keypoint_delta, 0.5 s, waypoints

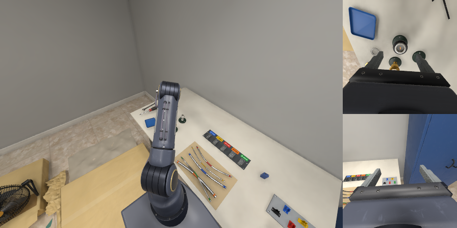R 451 231 -242, 78 37 51, 57 -9 -81, 110. L -26 660 704, 0 100 2, 84 -1 54, 92. Base. Head 55 45. Camera 799, 0 71 71, 100 0 0

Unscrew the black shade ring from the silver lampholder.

R500500500500500500500500500 L499506505502503489496499499 E500500
